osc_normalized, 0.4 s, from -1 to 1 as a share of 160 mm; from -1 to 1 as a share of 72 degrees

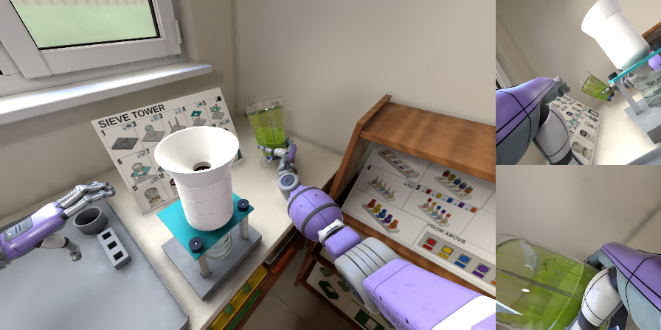R 753 -313 104, 94 33 6, 33 -94 1, 96, tips 14 -13 122, 20 104 125, 2 98 126, -12 95 121. L 529 213 120, 35 -61 -71, -36 61 -71, 96, tips 16 36 106, 21 -130 107, 4 -131 108, -13 -131 105. Base. Head -18 39. Camera 180 -27 506, 74 -24 -63, -31 -95 0

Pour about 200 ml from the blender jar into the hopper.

[-0.078, -0.021, -0.020, -0.016, 0.016, 0.000, -0.76, 0.002, 0.022, -0.004, 0.000, -0.022, -0.001, -0.001, -0.010, -0.006, 0.000, 0.000, 0.000, 0.000, 0.000, 0.000, 0.000, 0.000, 0.000, -1.00, 0.000, 0.000, 0.000, 0.000, 0.000, 0.000, 0.000, 0.000, 0.000, 0.000, 0.000, 0.000, 0.000, 0.000, 0.000, 0.000, 0.000]
